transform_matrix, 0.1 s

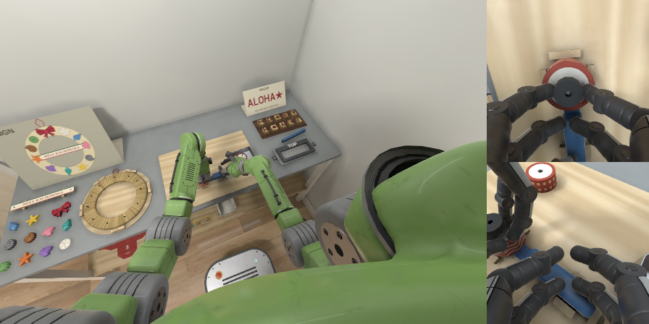R 545 -80 62, 55 47 -69, 66 -76 0, 5, tips 18 -11 146, 18 10 147, -18 11 146, -18 -11 147. L 530 17 63, 0 0 -100, 100 -8 0, 24, tips 19 20 147, 18 -20 147, -18 -9 143, -18 9 143. Base. Camera 97 -23 832, 50 -17 -85, -33 -94 0
right matrix: 0.522 0.655 0.546 0.545 0.456 -0.755 0.471 -0.080 0.721 0.003 -0.693 0.062; gripper: 0.005; thumb: 0.018 -0.011 0.146; index: 0.018 0.010 0.147; middle: -0.018 0.011 0.146; ring: -0.018 -0.011 0.147
left matrix: 0.075 0.997 0.002 0.530 0.997 -0.075 0.001 0.017 0.001 0.002 -1.000 0.063; gripper: 0.024; thumb: 0.019 0.020 0.147; index: 0.018 -0.020 0.147; middle: -0.018 -0.009 0.143; ring: -0.018 0.009 0.143
base: 0.000 0.000 0.000

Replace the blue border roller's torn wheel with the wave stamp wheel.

right matrix: 0.523 0.656 0.544 0.544 0.457 -0.755 0.470 -0.080 0.719 0.003 -0.695 0.058; gripper: 0.006; thumb: 0.018 -0.011 0.147; index: 0.018 0.011 0.147; middle: -0.018 0.011 0.147; ring: -0.018 -0.013 0.148
left matrix: 0.557 0.831 0.002 0.521 0.831 -0.557 0.000 0.019 0.001 0.001 -1.000 0.063; gripper: 0.009; thumb: 0.019 0.010 0.144; index: 0.018 -0.008 0.143; middle: -0.018 -0.010 0.143; ring: -0.018 0.010 0.143
